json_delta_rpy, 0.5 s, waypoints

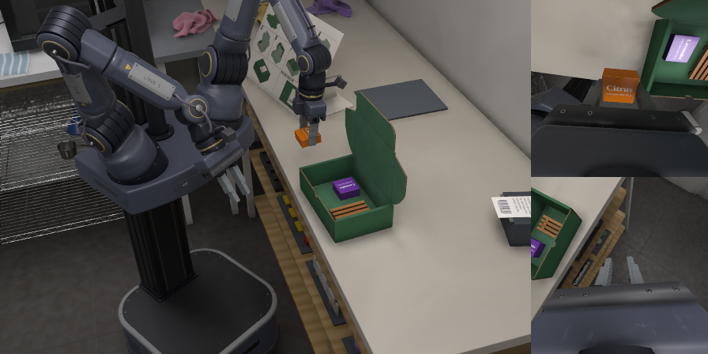R 440 -109 165, 52 5 -85, 11 -99 0, 26. L 354 224 120, -5 -9 -99, 89 -45 0, 55. Base. Camera 1364 -863 1109, -59 54 -60, 71 70 -7

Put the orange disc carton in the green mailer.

{"right": {"position": {"x": -0.3, "y": -0.1, "z": 0.0}}, "left": {"position": {"x": 117.8, "y": -71.2, "z": -1.7}, "rotation": {"roll": -3.7, "pitch": 1.9, "yaw": 0.4}, "grip": 0.49}, "base": {"forward": -0.1, "left": 0.0, "turn_left": 0.0}}
